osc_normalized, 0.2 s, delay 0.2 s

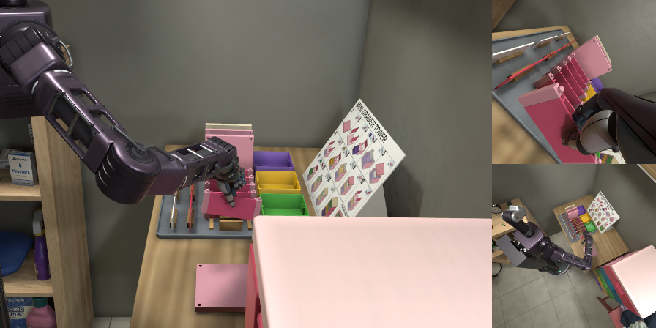R 476 -195 905, 28 -5 -96, 37 93 6, 0, tips 12 33 105, 20 44 106, 6 45 106, -8 35 48, -18 35 44. Base. Camera 16 -1231 1525, 39 82 -42, 91 -41 5

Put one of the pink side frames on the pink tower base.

[-0.123, -0.286, -0.043, 0.061, 0.007, 0.003, 1.00, 0.000, 0.000, 0.000, 0.000, 0.000, 0.000, 0.000, 0.000, 0.000, 0.000, 0.000, 0.000, 0.000, 0.000, 0.000, 0.000, 0.000, 0.000]
